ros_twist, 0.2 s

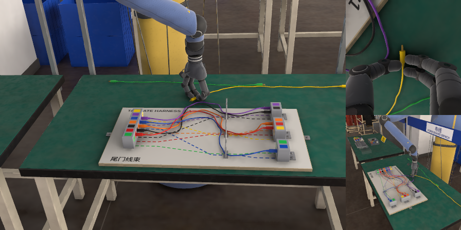R 481 -304 2, 0 0 -100, -100 3 0, 4, tips 0 -15 158, 15 12 160, -15 11 159. Base. Camera 1666 -1317 882, -68 51 -52, 62 78 -6

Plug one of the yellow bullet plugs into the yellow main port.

twist: {linear: {x: 0.000, y: 0.000, z: 0.000}, angular: {x: 0.00, y: 0.00, z: 0.00}}
gripper: {position: 0.006}
thumb: {thumb_x: 0.000, thumb_y: -0.011, thumb_z: -0.001}
index: {index_x: 0.000, index_y: 0.010, index_z: 0.000}
middle: {middle_x: 0.000, middle_y: -0.011, middle_z: -0.001}
cmd_vel: {linear: {x: 0.000, y: 0.000}, angular: {z: 0.00}}
